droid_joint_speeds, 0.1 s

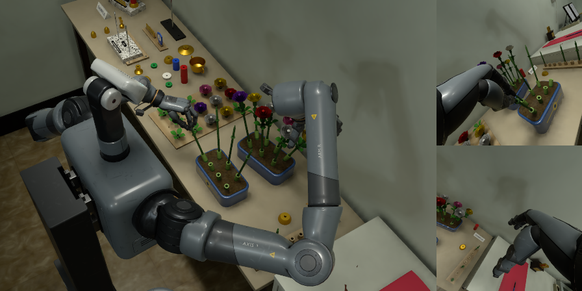R joints 68 73 -24 110 -103 100 -135, 499 -176 1366, 0 0 -100, 100 0 0, 96, tips 17 -13 122, 29 106 124, 6 107 125, -18 107 121. L joints -25 47 12 115 101 -50 -51, 439 327 982, 23 -40 -89, -72 54 -43, 0, tips 17 -40 123, 24 -50 124, 6 -55 124, -14 -43 56. Torso joints 802. Base. Camera -193 -765 2333, 37 54 -76, 83 -56 1

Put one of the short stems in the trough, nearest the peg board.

[-0.01, 0.01, 0.01, 0.01, 0.01, 0.00, 0.00, 0.00, 0.000, 0.000, 0.000, 0.000, 0.000, 0.000, 0.000, 0.000, 0.000, 0.000, 0.000, 0.000, 0.00, -0.02, -0.05, 0.01, -0.04, 0.03, 0.00, 1.00, 0.000, 0.000, 0.000, 0.000, 0.000, 0.000, 0.000, 0.000, 0.000, 0.000, 0.000, 0.000, 0.000, 0.000, 0.000, 0.00]
